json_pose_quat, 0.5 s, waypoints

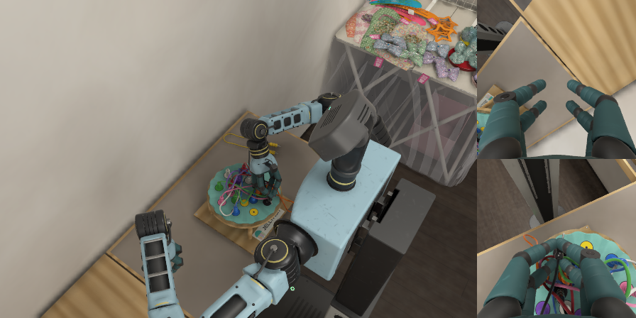R 282 -72 172, -47 22 -86, 43 90 0, 0, tips 19 -4 131, 19 5 133, -19 11 133, -19 -6 132. L 363 338 230, 0 0 -100, 68 73 0, 30, tips 18 23 131, 19 -23 131, -19 -23 131, -19 23 131. Base. Camera -99 628 1360, 36 -50 -79, -81 -59 0
{"right": {"position": [0.282, -0.072, 0.172], "rotation": [0.260, -0.210, -0.941, -0.058], "gripper": 0.000, "thumb": [0.019, -0.004, 0.131], "index": [0.019, 0.005, 0.133], "middle": [-0.019, 0.011, 0.133], "ring": [-0.019, -0.006, 0.132]}, "left": {"position": [0.363, 0.338, 0.230], "rotation": [0.001, -0.366, -0.931, 0.000], "gripper": 0.030, "thumb": [0.018, 0.023, 0.131], "index": [0.019, -0.023, 0.131], "middle": [-0.019, -0.023, 0.131], "ring": [-0.019, 0.023, 0.131]}, "base": [0.000, 0.000, 0.000]}

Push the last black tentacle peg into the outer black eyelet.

{"right": {"position": [0.274, -0.071, 0.172], "rotation": [0.262, -0.210, -0.940, -0.058], "gripper": 0.018, "thumb": [0.019, -0.017, 0.131], "index": [0.019, 0.017, 0.131], "middle": [-0.019, 0.019, 0.131], "ring": [-0.019, -0.019, 0.131]}}
